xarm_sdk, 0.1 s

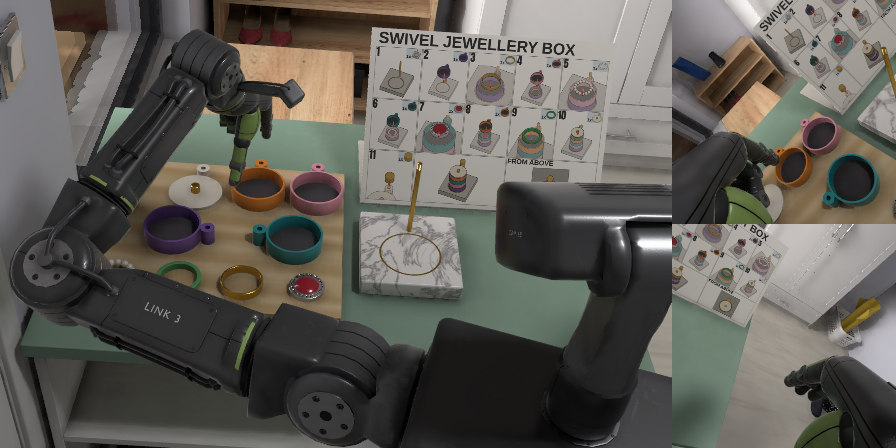R 376 -141 323, 0 0 -100, 100 0 0, 96, tips 15 -12 123, 21 106 124, 4 106 125, -13 107 122, -28 104 102. L 415 466 236, 0 0 -100, -100 0 0, 72, tips 15 12 123, 16 -105 124, 6 -44 74, -10 -40 66, -21 -39 60. Base. Camera -503 105 951, 74 19 -65, 30 -95 7
right.set_servo_cartesian([376.1, -141.2, 323.5, 179.7, 0.1, 90.0])
right.set_gripper_position(850)
right.move_thumb(15.0, -12.1, 123.1)
right.move_index(21.1, 105.7, 124.2)
right.move_middle(3.9, 106.3, 125.3)
right.move_ring(-12.5, 106.7, 121.6)
right.move_little(-28.1, 104.4, 102.2)
left.set_servo_cartesian([415.0, 466.3, 235.7, -179.8, -0.2, -90.1])
left.set_gripper_position(636)
left.move_thumb(15.1, 12.3, 123.0)
left.move_index(15.6, -105.5, 123.8)
left.move_middle(6.1, -43.6, 74.2)
left.move_ring(-10.2, -39.7, 66.0)
left.move_little(-21.4, -39.0, 59.7)
base.move(0.0, 0.0, 0.0)

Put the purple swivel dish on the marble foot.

right.set_servo_cartesian([381.7, -141.2, 321.1, 180.0, 0.1, 90.0])
left.set_servo_cartesian([420.1, 466.4, 233.6, -180.0, -0.1, -90.0])
left.set_gripper_position(635)
left.move_thumb(15.0, 12.0, 123.1)
left.move_index(15.7, -105.6, 124.2)
left.move_middle(6.6, -43.3, 74.9)
left.move_ring(-10.2, -39.9, 66.0)
left.move_little(-20.8, -38.6, 59.4)
base.move(0.4, 0.1, 0.0)
